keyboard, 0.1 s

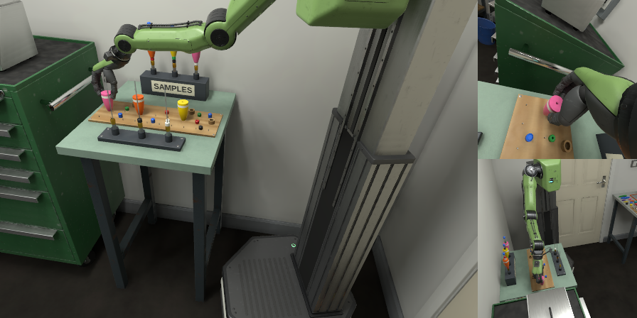R -418 483 1001, -3 100 -6, -88 1 47, 37, tips 15 21 124, 24 73 126, 6 73 125, -10 40 66. Base. Camera 548, 4 59 81, 100 -7 0

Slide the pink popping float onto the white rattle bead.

> x7 thumb 0 2 0 index 0 -4 0 middle 0 -3 0
